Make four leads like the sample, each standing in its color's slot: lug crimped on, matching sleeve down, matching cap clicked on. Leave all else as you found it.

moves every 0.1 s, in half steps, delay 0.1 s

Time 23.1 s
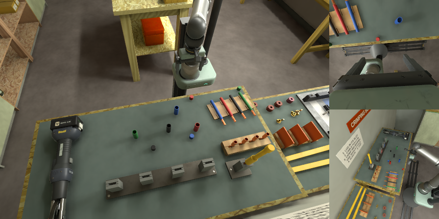C558 R534660403500600500402500479110e553622489

hold
B500496500
B500484500
B500469500
B500456500
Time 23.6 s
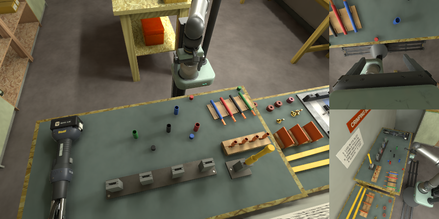C558 R527660402500600500402500479110e546622488

B500448500
B500444500
B500444500
B500449500
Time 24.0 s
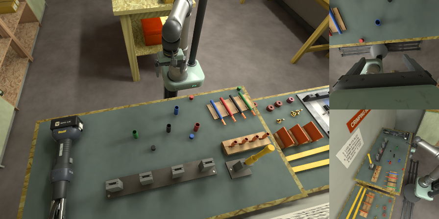C558 R503660397500600500402500479110e522622483

B500458500
B500471500
B500486500
hold
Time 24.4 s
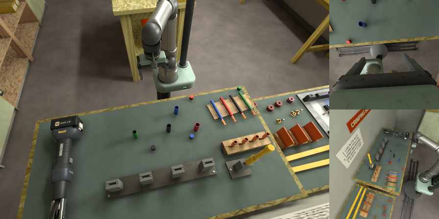C558 R489660394500600500402500479110e509622480

hold
hold
hold
hold
R500498500
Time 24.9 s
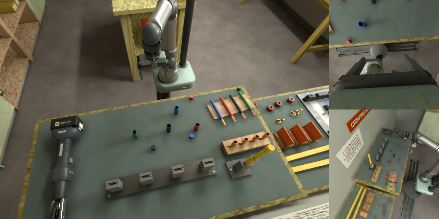C558 R490660394500600500402500479110e509622480

R500488500e500488500
R500472500e500470500
R500460500e500460500
R500454500e500460500
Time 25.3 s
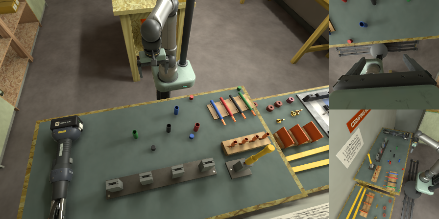C558 R490654394500600500402500479110e509616480

R500456500e501460498
R500466500e500460500
R500484500e499472502
hold
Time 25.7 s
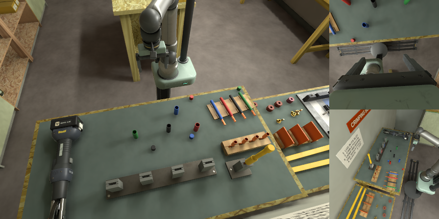C558 R490647394500600500402500479110e509608480

hold
R500498500
hold
hold
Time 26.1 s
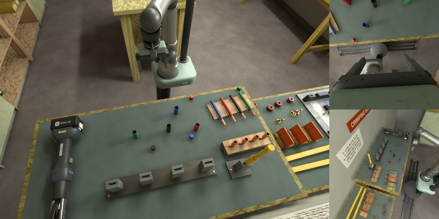C558 R490647394500600500402500479110e509608480

R517504491497502501500
R539510481494502499500
R562516469489504498500
R582520460487506499500
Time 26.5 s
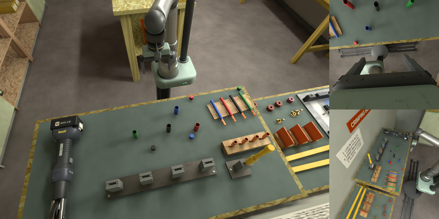C558 R500650388500600494402499482110e510608480

R593522455486506501500
R594524453484506500500
R594524453483506497500
R594524453485506498460
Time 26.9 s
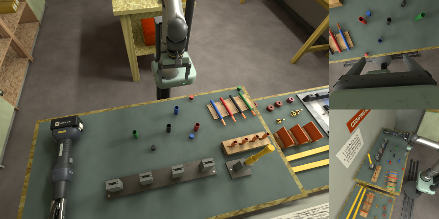C558 R519654380500599484401498486110e511608478

R594524453484506500460
R594522453484506500460
R593522455485506498466
R594524453483506497500
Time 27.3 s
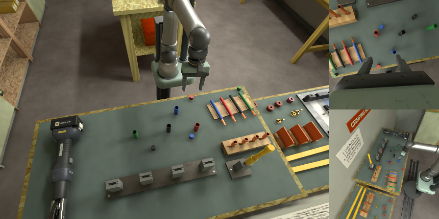C558 R541660369499596473400497491037e514609471

R594524453482506499500
R594524453484506500500
R594526453484506500500
R592526454482506499500
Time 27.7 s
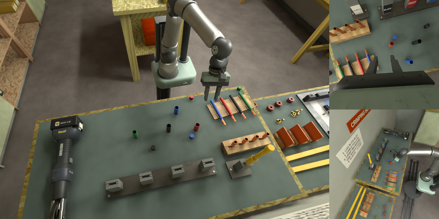C558 R565666357498591459400496498036e520611461

R593522455483506497500
R594522453485506498500
R594522453484506500500
R594520453484506500500
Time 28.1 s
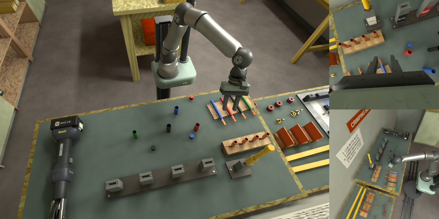C558 R586671347496586449400497503036e530617449

R593518455484506500500
R594520453485506498500
R594522453483506497500
R592524454482506499500
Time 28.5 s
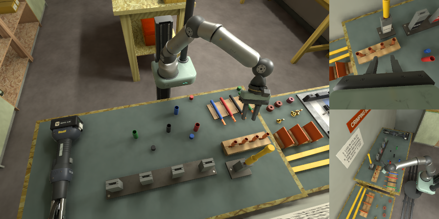C558 R607676337494579439400499508036e545627439

R588530456484506500500
R583536458484506500500
R563534467486506501500
R543528479488504500500
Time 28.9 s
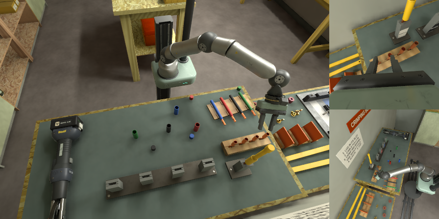C558 R623683329490572432401499513036e562642431

R521516487
R508508493497500501500
hold
hold
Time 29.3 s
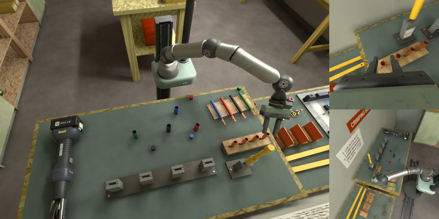C558 R625685328490571430401500514036e565646430

hold
R502504497500498500500
R508510493499496497500
R507524495
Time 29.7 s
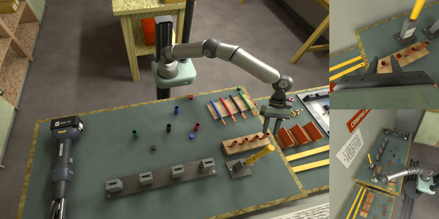C558 R626686327492571430401501512036e565646430

R503536499
R500542500
R500544500
R500534500
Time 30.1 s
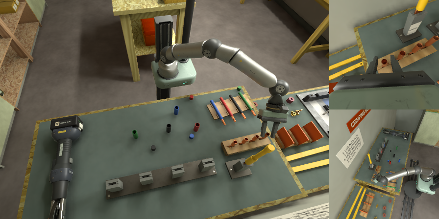C558 R627695327492571430401501512036e565647430

R500520500
hold
R500502500
R500500500500500500464
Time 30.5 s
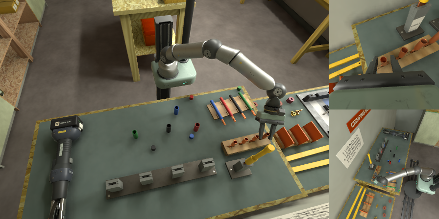C558 R627697327492571430401501512036e565647430

hold
R500500500
hold
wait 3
R500476500
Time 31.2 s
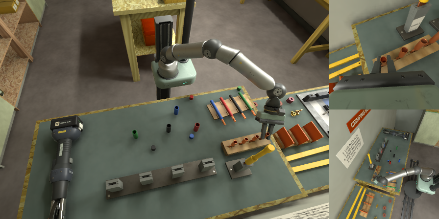C558 R627697327492571430401501512015e565647430

R500450500
R498438499
R494438490
R480448467495498497500
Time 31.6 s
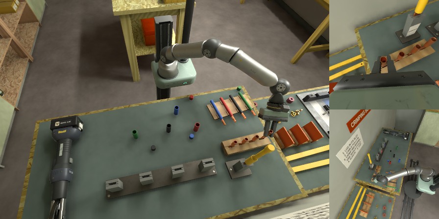C558 R626685326492571430401501512015e565647429

R461460447490496494500
R435466441491498495500
R416470449495500497500e444470486
R402472461498502499500
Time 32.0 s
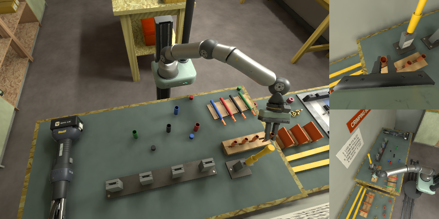C558 R615678316495567426401504510015e556643426

R396476472502502501500
R395480478503504502500
R393484477503504502500
R394484475503504502500
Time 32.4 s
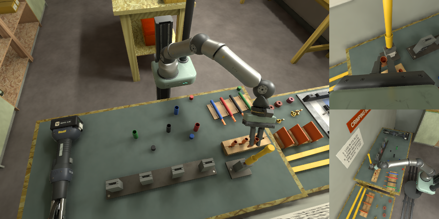C558 R592673309493568427401504513015e543635427

R394486471503504502500
R398488464503504502500
R400492458503504502500
R403500455503504502500
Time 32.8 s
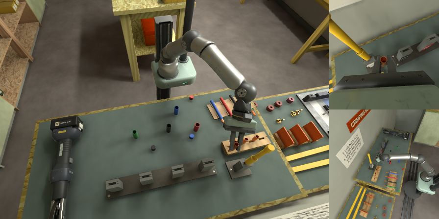C558 R566670300490570429401502516015e533633424

R412506456502504501500
R432508465
R455508478501502503500
R476504490
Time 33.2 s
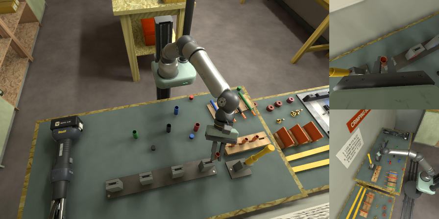C558 R550671293488571430402500518015e528636419

R493502496
hold
R500500500
hold
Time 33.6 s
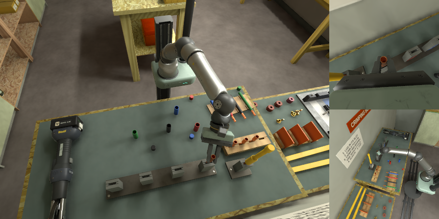C558 R549672292487571430402500518015e528637418

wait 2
R502504501501498498500
R502508501501494498500
R500508500
R500508500
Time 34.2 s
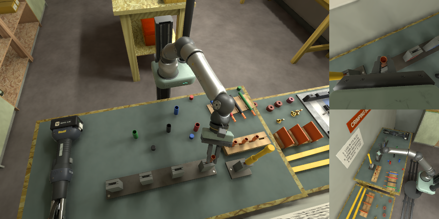C558 R549673292489571430401500516015e526636419

R502510501
R500512500
R500518500
R500524500
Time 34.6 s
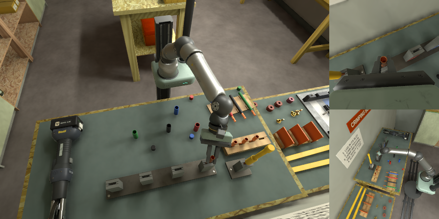C558 R550676292489571430401500516015e527636419

R500524500
R500520500
R500512500
hold
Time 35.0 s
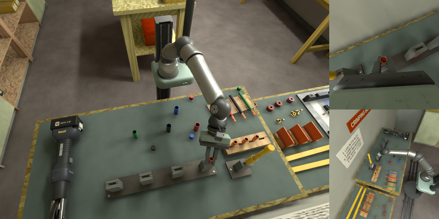C558 R550680292489571430401501516015e527636419

hold
R500504500502500501520
hold
hold
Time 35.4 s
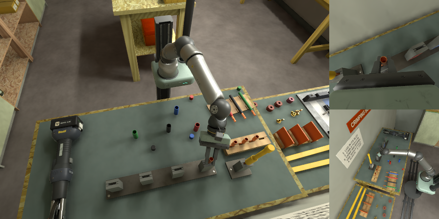C558 R550681292489571430401500516035e527636419

hold
R501490510
R505474524
R507462536
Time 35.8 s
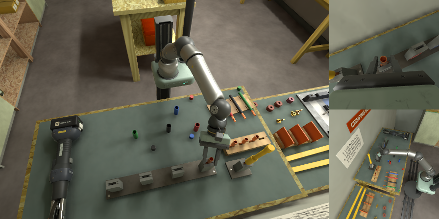C558 R550678295489571430401500516035e527634421

R510458543e490468536
R524466542
R546480541
R571498537
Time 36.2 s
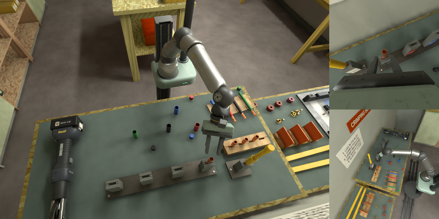C558 R556671304489571430401500515035e527628428

R585506536500498500500
R589512534
R593514531
R596518530
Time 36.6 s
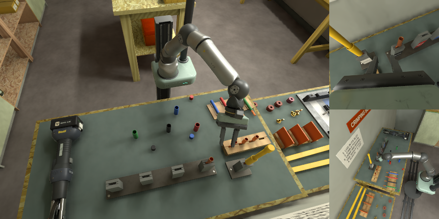C558 R573672311490571430401500515035e536629431

R594518529500498500500
R591520530
R591522530500498500500
R590526529
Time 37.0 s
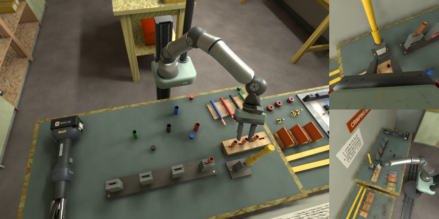C558 R597677319491571430401500513035e547633431

R584530526
R568532519500498500500
R546528513
R524520507
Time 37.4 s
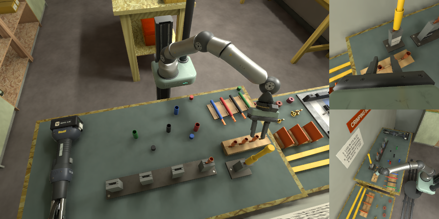C558 R611683323491571430401500513035e555638431

R510510503
hold
hold
R500500500
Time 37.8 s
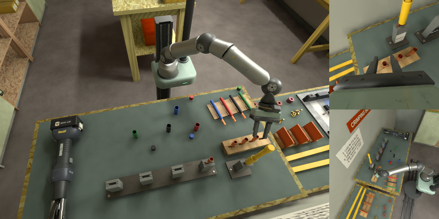C558 R613685324491571430401500512035e556639431

hold
hold
R500522500
R501542498498502499500e500504496
R501548498e501506494
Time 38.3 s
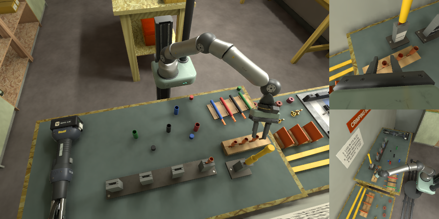C558 R613690324491571430401501513035e556639430

R498542499
R499530502
R502520501
R500510500
